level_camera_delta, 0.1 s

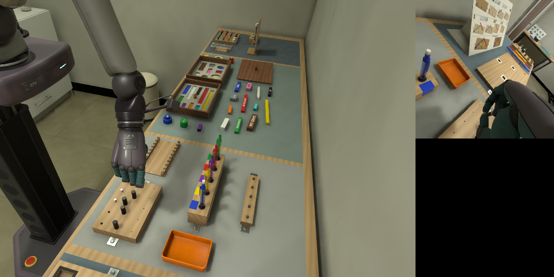R -138 520 444, 0 100 -1, 11 -1 -99, 0, tips 17 36 106, 19 55 108, 6 43 69, -10 41 61, -22 40 55. Base. Camera 649, 3 64 77, 100 -5 0

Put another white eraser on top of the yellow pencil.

R554479521500500500500t500502499i500498499m500500500r500500500l500500501 B500500500
